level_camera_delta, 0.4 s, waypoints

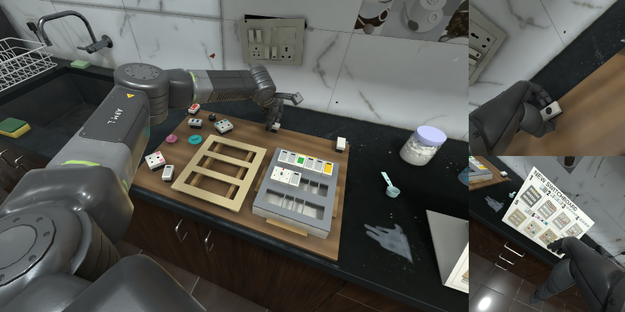R 552 316 -128, 0 100 0, 41 0 91, 96, tips 15 -12 123, 21 106 124, 4 106 125, -13 107 122, -28 104 102. L 126 496 644, 0 100 0, -48 0 -88, 37, tips 15 -21 124, 24 -73 126, 6 -73 125, -10 -40 66, -22 -39 60. Base. Head 38 44. Camera 541, -1 72 70, 100 2 0

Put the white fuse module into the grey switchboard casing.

R500500500t500500500i500500500m500500500r500500500l500500500 L500500500500500500488t500494500i500508500m500507500r500500499l500500500 B500500500 E500500
